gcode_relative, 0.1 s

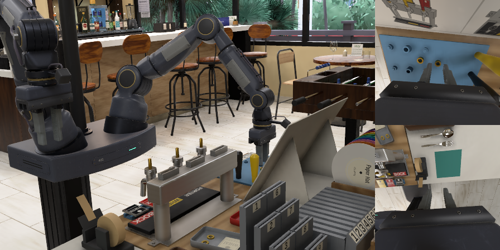R 430 -411 312, 0 0 -100, 0 -100 0, 30. L 510 373 41, 0 0 -100, 0 -100 0, 28. Base. Camera 1292 -952 579, -63 74 -25, 77 64 -4

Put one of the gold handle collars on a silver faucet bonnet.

T2 G91 G1 X-0.1 Y-0.5 Z-3.4
